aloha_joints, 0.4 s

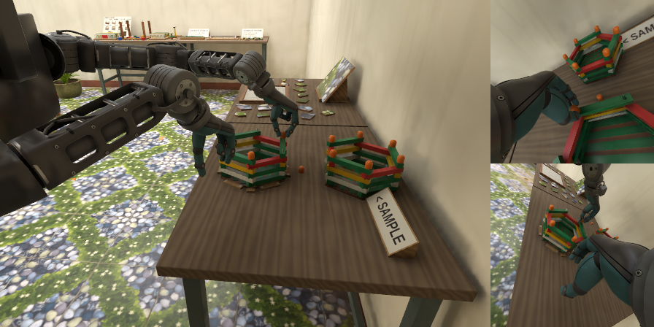R joints 74 39 -69 98 81 -66 -4, 563 -64 953, 0 0 -100, 51 86 0, 61, tips 15 9 125, 23 84 125, 7 84 125, -10 40 66. L joints 80 35 -79 73 50 -71 57, 722 228 914, 0 0 -100, -97 -26 0, 10, tips 15 -31 124, 23 -57 125, 6 -57 125, -11 -43 56. Torso joints 267. Base. Camera 703 -652 1280, -10 87 -48, 99 11 -1
[1.392, 0.604, -1.372, 1.283, 0.871, -1.236, 0.998, 0.11, 0.015, -0.031, 0.124, 0.023, -0.057, 0.125, 0.006, -0.057, 0.125, -0.011, -0.043, 0.056, 1.297, 0.676, -1.202, 1.710, 1.422, -1.145, -0.071, 0.63, 0.015, 0.009, 0.125, 0.023, 0.084, 0.125, 0.007, 0.084, 0.125, -0.010, 0.040, 0.066, 0.267, 0.000, 0.000, 0.000]

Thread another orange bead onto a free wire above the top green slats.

[1.393, 0.603, -1.372, 1.282, 0.872, -1.236, 0.998, 0.32, 0.015, -0.021, 0.125, 0.023, -0.069, 0.125, 0.006, -0.070, 0.125, -0.011, -0.042, 0.060, 1.297, 0.676, -1.202, 1.709, 1.422, -1.145, -0.071, 0.63, 0.015, 0.009, 0.125, 0.024, 0.085, 0.125, 0.007, 0.085, 0.125, -0.010, 0.040, 0.066, 0.267, 0.000, 0.000, 0.000]
